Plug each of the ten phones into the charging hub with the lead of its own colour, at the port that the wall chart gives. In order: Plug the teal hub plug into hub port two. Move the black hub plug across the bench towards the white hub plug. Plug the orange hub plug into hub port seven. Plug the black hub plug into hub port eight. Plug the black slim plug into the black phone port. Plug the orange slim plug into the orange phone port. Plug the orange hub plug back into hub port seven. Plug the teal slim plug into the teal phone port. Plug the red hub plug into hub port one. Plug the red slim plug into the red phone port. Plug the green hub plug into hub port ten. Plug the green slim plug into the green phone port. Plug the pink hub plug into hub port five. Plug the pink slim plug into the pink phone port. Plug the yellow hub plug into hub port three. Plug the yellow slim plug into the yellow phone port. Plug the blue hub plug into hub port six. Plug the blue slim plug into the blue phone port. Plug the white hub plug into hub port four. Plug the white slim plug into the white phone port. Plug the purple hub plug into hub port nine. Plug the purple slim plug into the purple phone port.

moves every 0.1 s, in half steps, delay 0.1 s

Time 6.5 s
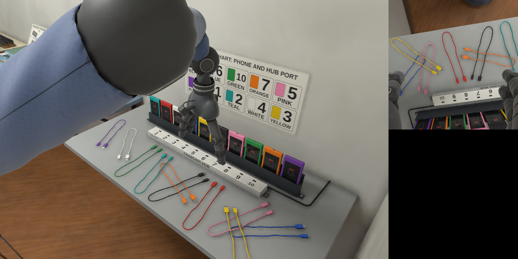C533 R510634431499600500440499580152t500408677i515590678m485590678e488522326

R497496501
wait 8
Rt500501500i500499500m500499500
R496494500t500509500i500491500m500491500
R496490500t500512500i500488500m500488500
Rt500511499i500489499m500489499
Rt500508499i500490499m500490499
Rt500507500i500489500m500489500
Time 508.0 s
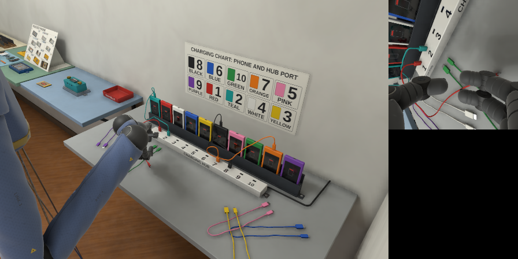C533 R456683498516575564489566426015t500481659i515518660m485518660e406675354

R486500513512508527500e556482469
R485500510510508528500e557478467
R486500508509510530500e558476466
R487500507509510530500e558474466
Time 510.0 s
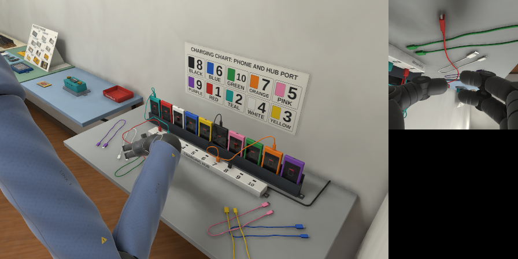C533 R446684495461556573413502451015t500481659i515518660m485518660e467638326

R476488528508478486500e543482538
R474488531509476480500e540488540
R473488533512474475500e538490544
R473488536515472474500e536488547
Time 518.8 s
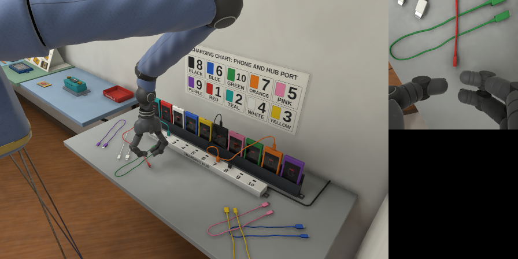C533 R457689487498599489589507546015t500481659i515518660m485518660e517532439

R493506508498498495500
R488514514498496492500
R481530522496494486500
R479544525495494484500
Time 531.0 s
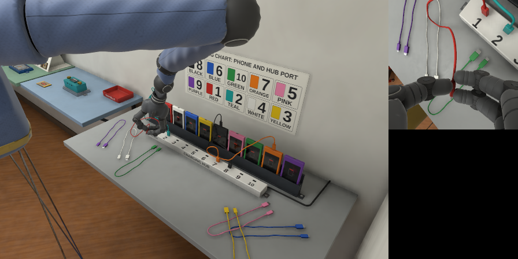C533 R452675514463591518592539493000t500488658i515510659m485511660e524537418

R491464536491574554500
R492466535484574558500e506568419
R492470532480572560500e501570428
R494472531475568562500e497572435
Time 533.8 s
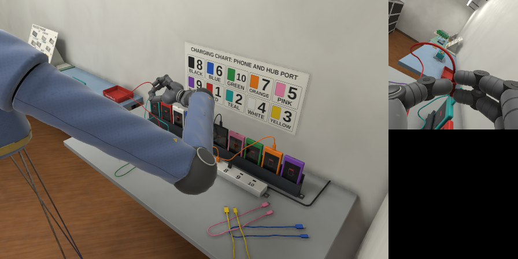C533 R458643558430510570561458567000t500488658i515510659m485511660e502620386

R544516540448512549500
R544538536470508529500
R534548526e499500536
R518546512
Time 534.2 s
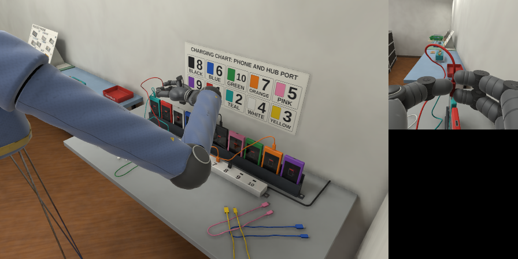C533 R467649565431512572572500569000t500488658i515510659m485511660e499624394

R507526504
R500512500498500499500
hold
hold
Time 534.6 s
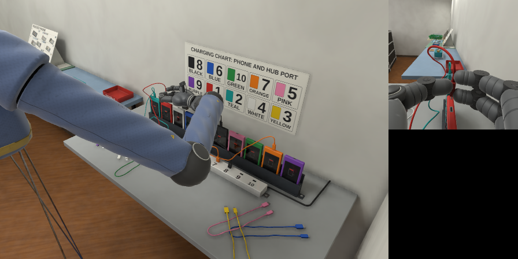C533 R469655566431512571572500569000t500488658i515510659m485511660e499624397

hold
R497502501501496498500
R498508499502490496500
R500510500502488496500
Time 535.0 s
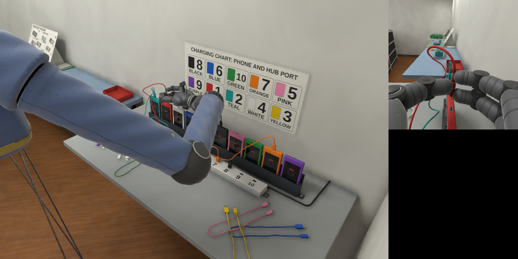C533 R469655566430512570571499571000t500488658i515510659m485511660e499623398

R498510499502490496500
R497510501502492496500
R496510498499492497500
R498510499
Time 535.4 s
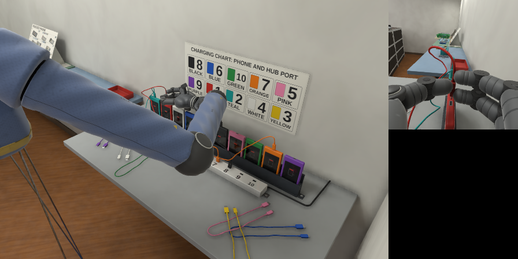C533 R469658566425513565566497575000t500488658i515510659m485511660e501620403

R497508501
R496508500500498500500
R497502501
R497500501
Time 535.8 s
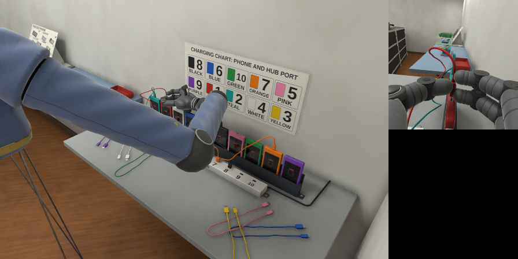C533 R469660566424513564564497577000t500488658i515510659m485511660e502619405

hold
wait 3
R496498498
R496500500
R495502502
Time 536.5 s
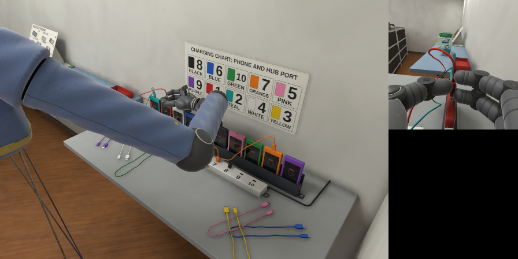C533 R469661566424513564564497577000t500488658i515510659m485511660e502619405

R494502503
hold
R495500502
R495500502
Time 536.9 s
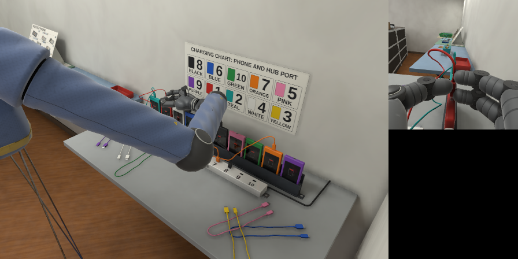C533 R469661566424513564564497577000t500488658i515510659m485511660e501619406

R494502503
R495502502
R495502502
R496498500
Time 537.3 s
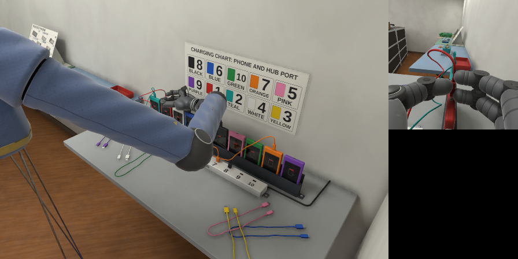C533 R469662567424513564564497577000t500488658i515510659m485511660e501619406

hold
hold
hold
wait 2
R495500502t500515491i500488494m500487493
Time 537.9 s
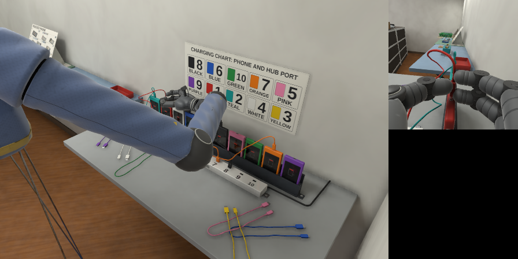C533 R468662567424513564564497577000t500488658i515510659m485511660e501619406

R495508502t500520486i500484490m500482489
R496516500t500520486i500483490
R497520501t500520486
R497520501497500501500
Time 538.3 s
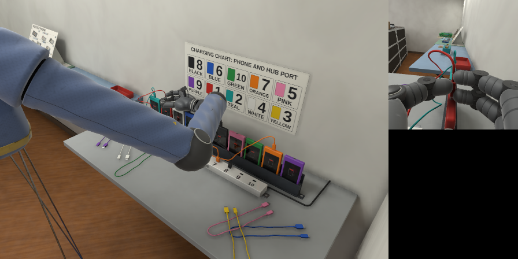C533 R468663567424513564564496577000t500488658i515509659m485511660e501620407

R497518501494500503500
R496518500496500500500
R493516496501500489500
R491516495506500485500
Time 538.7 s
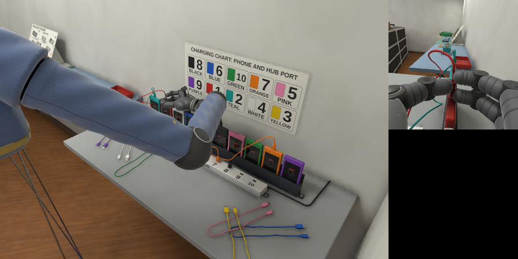C533 R468663567424514563564497577000t500488658i515509659m485511660e501619408

R493516496503500490500
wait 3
R495512497
R495508497t500517489i500487493m500485492
R495504497t500515491i500489494m500486493
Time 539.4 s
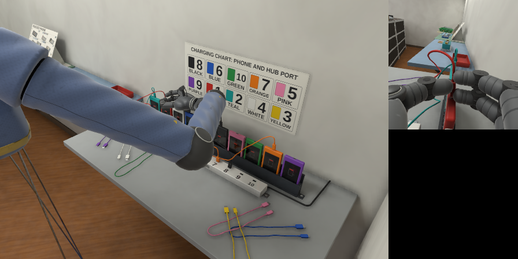C533 R468663567425517564563491577000t500488658i515509659m485511660e502618406

R495502497t500514492m500487494
R495500497t500513492i500490495m500488494
R495496497t500512492i500491495m500489494
R496494500t500512493
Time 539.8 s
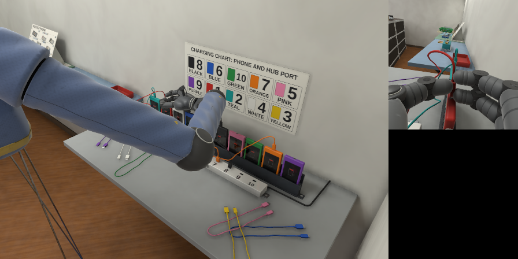C533 R468663567425518564563492577000t500488658i515509659m485511660e502618406

R496492500t500511493
Ri500492496m500489495
Rm500490495
hold
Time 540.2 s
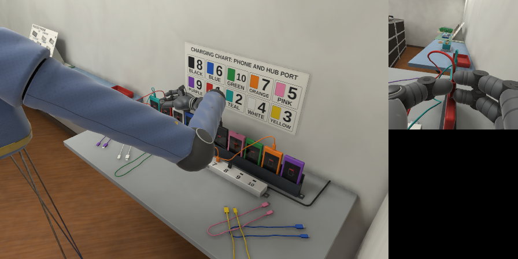C533 R468662567425518564563492577000t500488658i515509659m485511660e502618405

hold
R497498501
R499500502t500511494
R499502502
R499502502
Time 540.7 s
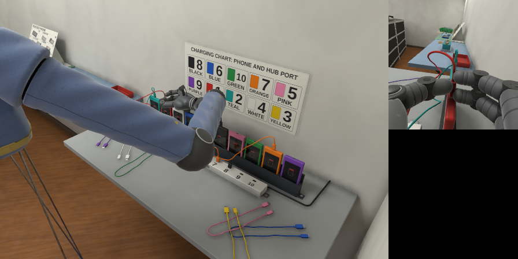C533 R468662567425517564563492577000t500488659i515509660m485511660e502618405

hold
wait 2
Rt500509494i500493496m500491495
Rt500502497i500500498m500498497
Rt500494500i500507500m500506499
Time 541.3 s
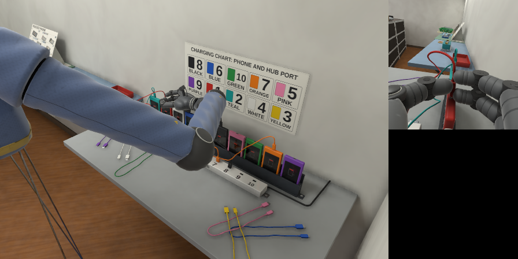C533 R468663567425517564563492577000t500488659i515509660m485511660e502618406

Rt500491501i500510501m500509500
Rt500491501i500510501m500509500
Rt500495501i500506501m500505501
Rt500499500i500502500
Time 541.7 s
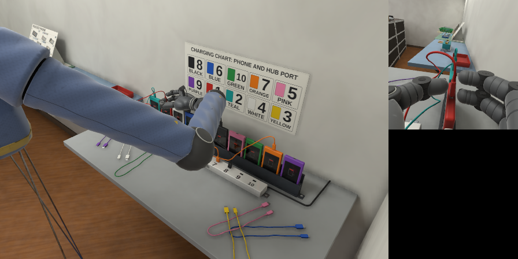C533 R468663567425517564563492577015t500480659i515518660m485518660e502618406

hold
hold
Rm500499500
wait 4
R496494498
R496492498
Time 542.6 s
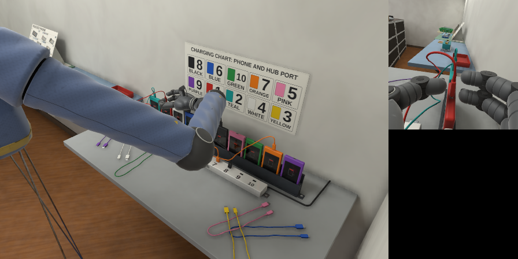C533 R468663567425517564563492577018t500479659i515520660m485519660e502618406

R497492501
hold
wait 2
Rt500505500i500495500m500495500
hold
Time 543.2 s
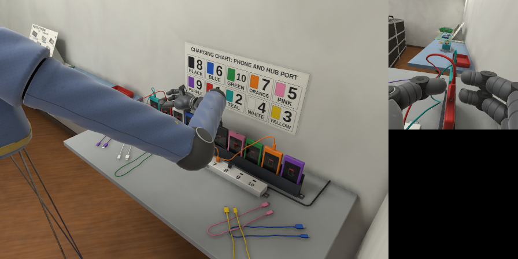C533 R468662567425517564563492577018t500479659i515520660m485519660e502618406

Rt500505500i500495500m500495500
Rt500504500i500495500m500495500
Rt500503500i500495500m500495500
Rt500504500i500495500m500495500
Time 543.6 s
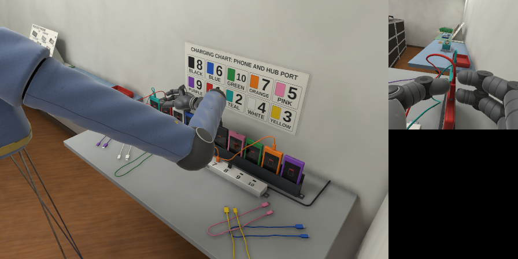C533 R468662567425517564563492577007t500484659i515514660m485514660e502618406

Rt500499500i500495500m500499500
Rt500503498i500497499m500496498
Rt500512492i500491494m500489494
Rt500520487i500485490m500483490
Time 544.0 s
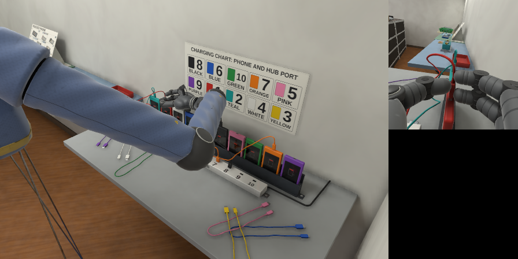C533 R468662567425517564563492577003t500485659i515510661m485511661e502618406

Rt500521485i500483489m500482489
Rm500482489
Rt500521485
Rm500481489
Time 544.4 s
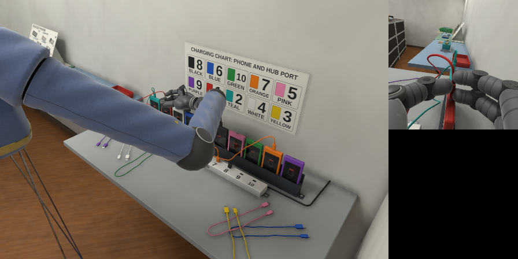C533 R468662567425517564563492577000t500488658i515508659m485510660e502618406

hold
Rt500518488i500486492m500483491
Rt500515490i500488493m500486492
R496502498
R496508498
R496516500t500516489i500487493m500485492
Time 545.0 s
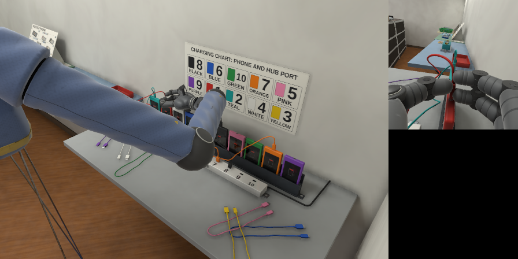C533 R468662567425517564563492577000t500488658i515508659m485510660e502618406

R497522501t500518487i500486491m500483490
R498520499497500501500t500520486i500484490m500482489
R497520501494500503500t500521485i500483490m500481489
R494520499496500500500m500481488
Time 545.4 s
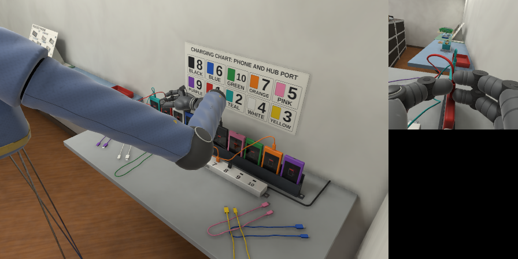C533 R468663567425517564563492577000t500488658i515508659m485510660e502618407

R490518497501500489500
R489518496503500486500
R491516495
hold
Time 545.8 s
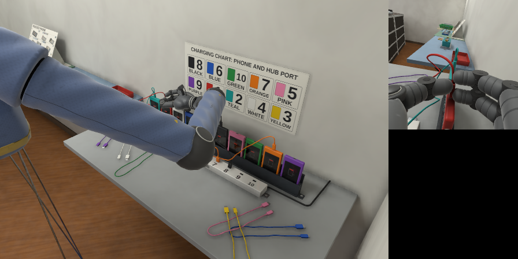C533 R468663567426521564563488577000t500488658i515509659m485510660e502617406

hold
R495506497i500484491
R495498497t500515490i500490494m500488492
R494496499t500502497i500502499m500500497
Rt500492500i500510501m500508499
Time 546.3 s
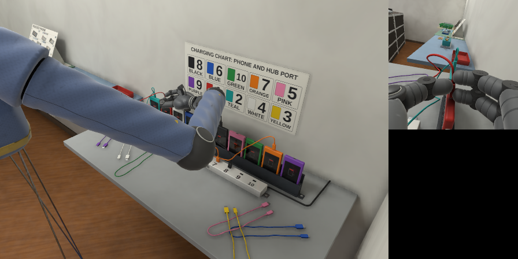C533 R468663566426521564563488577000t500488659i515508659m485510660e503617405

Rt500490501i500511502m500510500
Rt500490502i500511502m500509501
Rt500496501i500505501m500504501
Ri500501500
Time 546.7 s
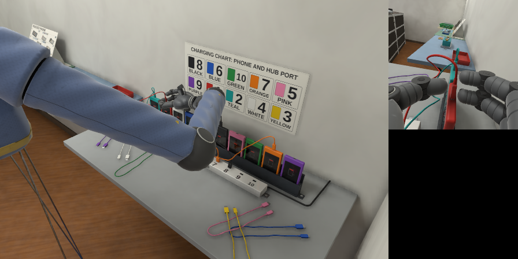C533 R467662566426521564563488577017t500479659i515519660m485519660e503617405

Rt500501500
hold
hold
R496494498
R496492498
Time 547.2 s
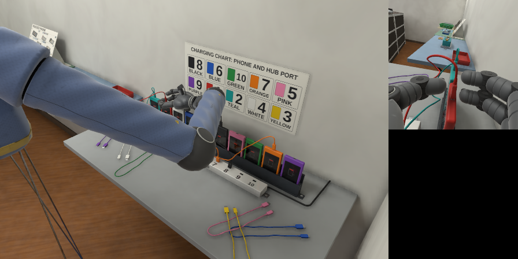C533 R467662566426521564563488577019t500478659i515520660m485520660e503617405

R497492501
hold
hold
hold
Rt500505500i500495500m500495500
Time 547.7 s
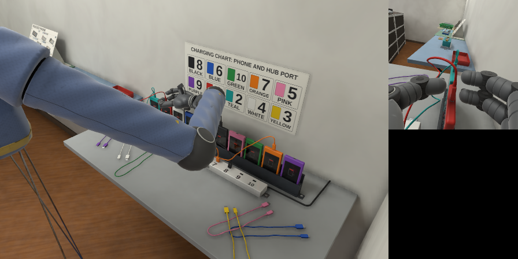C533 R467661566426521564563488577019t500479659i515520660m485520660e503617405

hold
Ri500495500m500495500
Rt500504500i500495500m500495500
Ri500495500m500495500
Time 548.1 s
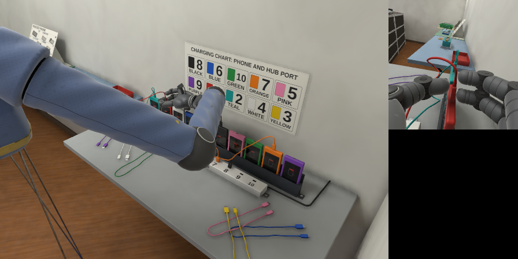C533 R467661566426521564563488577009t500483659i515515660m485515660e503617405

Rt500504499i500495500m500495500
Rt500504499i500495500m500494500
Rt500500499i500495499m500500499
Ri500494499
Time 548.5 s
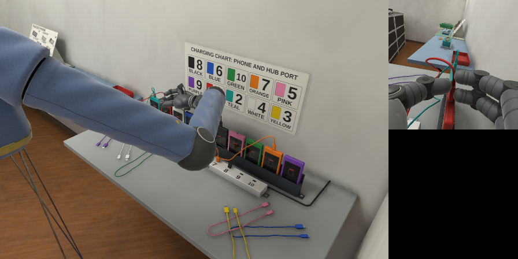C533 R468661566426521564563488577002t500486659i515510661m485511661e503617405

Ri500494499
Ri500494500
Rt500505498i500497498m500497499
Rt500514492i500491493m500490495
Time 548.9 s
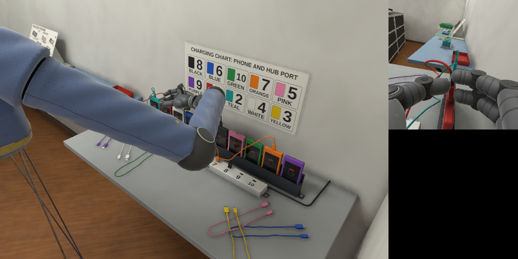C533 R468661566426521564563488577002t500484659i515506661m485512660e503617405

Rt500521486i500485489m500484491
Rt500521485i500483488m500483490
Rt500520486i500484489
Rt500520486m500482490
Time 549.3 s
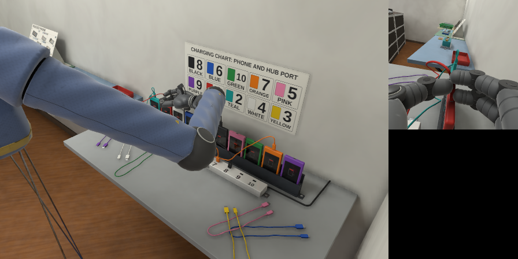C533 R468662566426521564563488577000t500488658i515504659m485511659e503617405

hold
hold
R496502500t500520486
R496508500
R496516498
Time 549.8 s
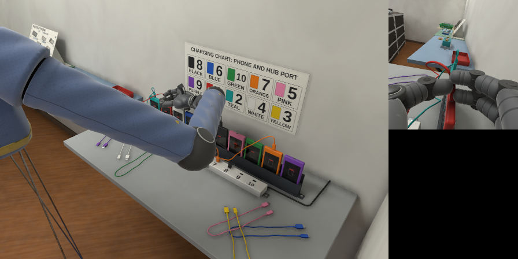C533 R467662566426521564563488577000t500488658i515504659m485511659e503617405

R496524498
R498524499497500501500
R497522501494500503500
R493522501495498502500
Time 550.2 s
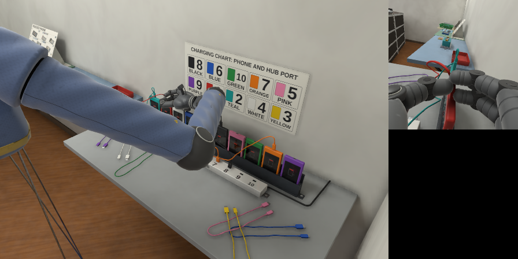C533 R468662566426521564563488577000t500488658i515504658m485511660e502617405

R489522496499498493500
R488520493502498488500
hold
R491520495499500497500
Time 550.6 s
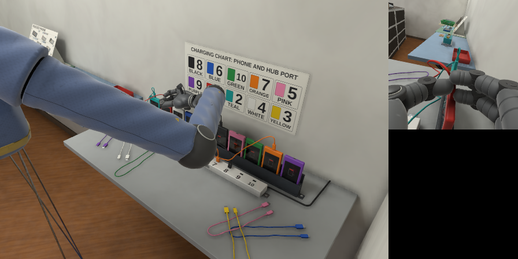C533 R467662566426525563561485577000t500489657i515504658m485511660e503616405

hold
hold
R493508496i500485491
R493498496t500513491i500492495m500487493
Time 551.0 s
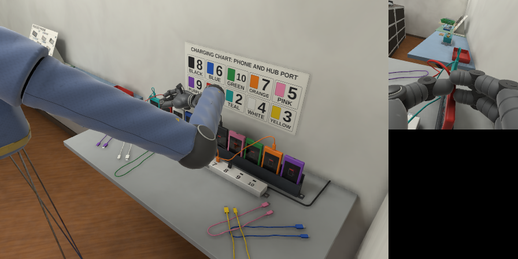C533 R467662566427525563561484577000t500489657i515504658m485511660e504616405

R492496498t500501498i500505500m500499498
Rt500492501i500514502m500507500
Rt500490502i500515502m500509500
Rt500490502i500514502m500509500
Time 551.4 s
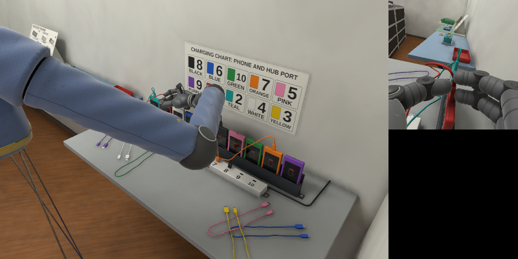C533 R467662566427525563561485577006t500485658i515512658m485514660e504616404

Rt500495500i500507501m500504500
Rt500499499i500501500m500501500
Rt500501500
Ri500498500
hold
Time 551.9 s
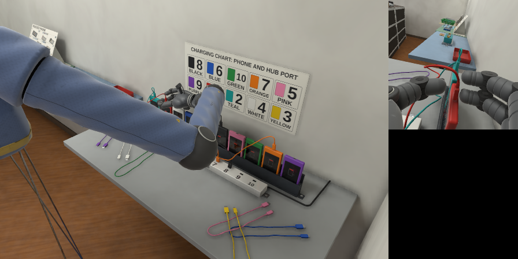C533 R467662565427525563561485577019t500479659i515520660m485520660e504616404

hold
R501488498
R506472494
R499448493503496495500
R485424494508492486500
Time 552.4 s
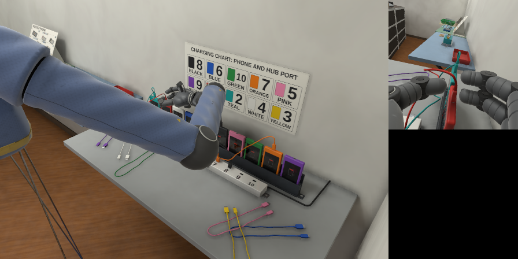C533 R468658565427525563561485577018t500479659i515520660m485520660e504615403

R473430494520482468500
R468460492534470443500e539424517
R468492487539462430500e541414525
R475506484539458426500e538410526
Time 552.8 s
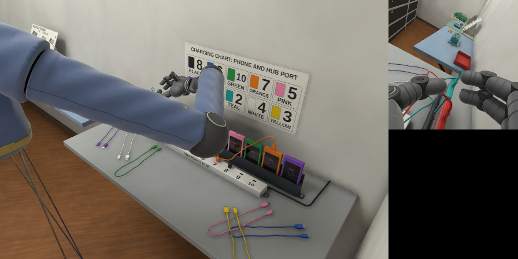C533 R463648563426536557540455580018t500479659i515520660m485520660e510605403

R478516478534454425500e533414527
R480518475530452425500e529414534
R479526468522450427500e524414539
R481530464514450430500
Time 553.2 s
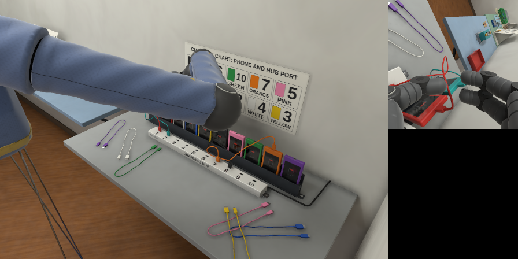C533 R459653558436561546483429569018t500479659i515520660m485520660e517588408

R482538458504452431500
R482544454495458431500
R484552446484470434500
R487560440473486437500
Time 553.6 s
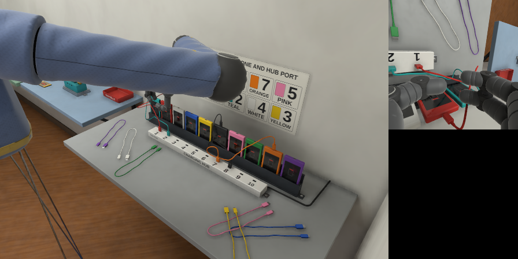C533 R456662548459586530432449553018t500479659i515520660m485520660e520572418

R491568433467500440500e476462601
R490574431468512441500e466452619
R495572435475516450500e463442617
R499568444482514463500e464452599
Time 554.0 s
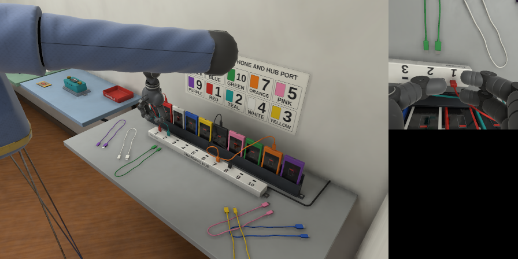C533 R456678534498599511420492560018t500479659i515520660m485520660e516562436

R502552460489510478500e474482559
R500536475e488506521
R498520487497502496500
hold
